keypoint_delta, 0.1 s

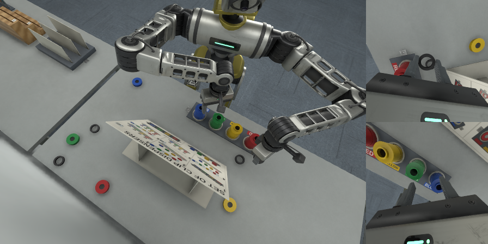R 147 622 339, 2 100 -7, -97 0 -23, 62. L 326 639 137, 11 98 -18, -83 -1 -55, 40. Base. Camera 744, 4 91 41, 100 -4 0

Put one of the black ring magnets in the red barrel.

R471500513499500496495500522 L505486545509500507493499497 B500500500
